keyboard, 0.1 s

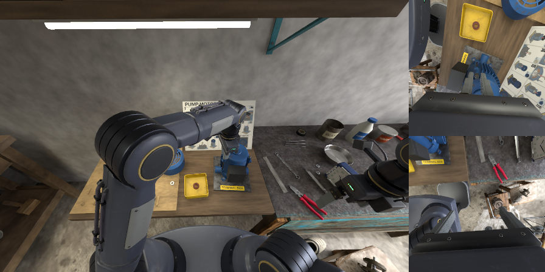R 372 404 133, 0 100 0, 100 0 3, 104. L 88 499 364, 0 100 0, -23 0 97, 16. Base. Camera 1576, 0 73 69, 100 0 0

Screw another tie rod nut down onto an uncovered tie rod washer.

L> x16
